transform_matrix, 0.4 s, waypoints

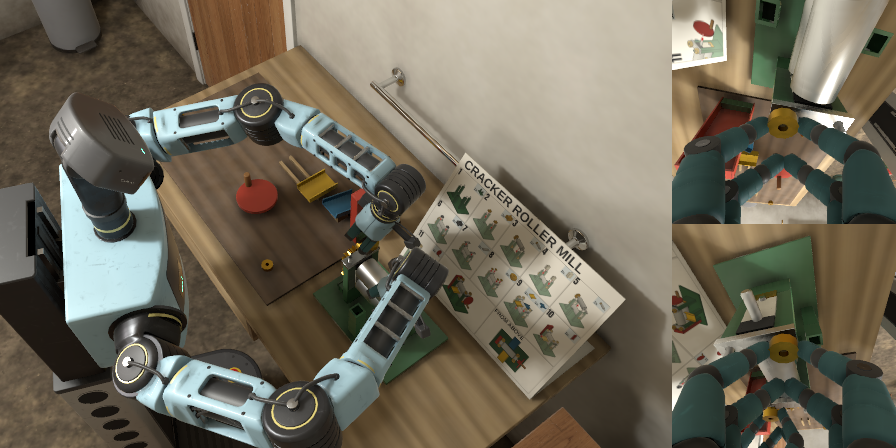R 496 -140 1015, -4 34 -94, -99 -13 0, 20, tips 18 -18 130, 19 18 130, -19 7 127, -19 -6 127. L 489 10 1015, -17 26 -95, -83 -55 0, 21, tips 18 18 131, 19 -19 131, -19 -6 127, -19 7 127. Base. Camera 243 -688 2119, 15 55 -82, 96 -26 -1
right matrix: 0.126 -0.991 -0.042 0.496 -0.932 -0.133 0.338 -0.140 -0.341 -0.004 -0.940 1.015; gripper: 0.020; thumb: 0.018 -0.018 0.130; index: 0.019 0.018 0.130; middle: -0.019 0.007 0.127; ring: -0.019 -0.006 0.127
left matrix: 0.525 -0.833 -0.175 0.489 -0.793 -0.553 0.255 0.010 -0.309 0.005 -0.951 1.015; gripper: 0.021; thumb: 0.018 0.018 0.131; index: 0.019 -0.019 0.131; middle: -0.019 -0.006 0.127; ring: -0.019 0.007 0.127
base: 0.000 0.000 0.000

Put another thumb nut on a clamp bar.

right matrix: -0.690 -0.676 0.260 0.510 -0.637 0.737 0.226 -0.146 -0.344 -0.009 -0.939 1.016; gripper: 0.005; thumb: 0.019 -0.009 0.127; index: 0.019 0.003 0.125; middle: -0.019 0.005 0.126; ring: -0.019 -0.004 0.126
left matrix: -0.352 -0.930 0.110 0.506 -0.882 0.369 0.293 0.012 -0.313 0.006 -0.950 1.014; gripper: 0.006; thumb: 0.019 0.009 0.128; index: 0.023 -0.003 0.125; middle: -0.019 -0.003 0.126; ring: -0.019 0.003 0.125
base: 0.000 0.000 -0.001
